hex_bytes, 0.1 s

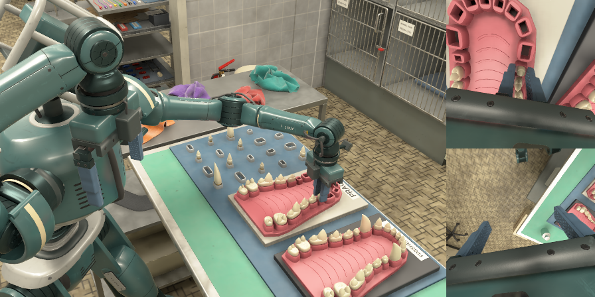R -168 433 564, 0 100 0, 35 0 94, 110. L 262 843 996, 0 100 1, 41 1 -91, 19. Base. Camera 910, -1 57 82, 100 1 0

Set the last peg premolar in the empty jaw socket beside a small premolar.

8008008008008008000008008007DA800800800C01800800800
